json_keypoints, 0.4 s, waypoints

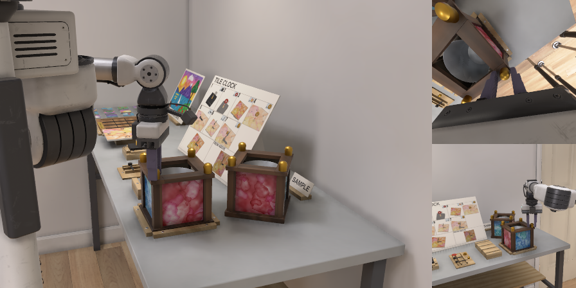R 513 121 148, 0 0 -100, -76 -65 1, 28. Base. Camera -47 -663 504, 66 69 -29, 73 -69 1
{"arm": {"points": [513.8, 121.3, 268.4, 531.3, 136.6, 148.3, 495.0, 105.2, 148.6]}, "base": [0.0, 0.0, 0.000]}

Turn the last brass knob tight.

{"arm": {"points": [513.8, 121.3, 268.6, 511.3, 144.7, 148.5, 514.7, 97.2, 148.6]}, "base": [0.0, 0.1, 0.000]}
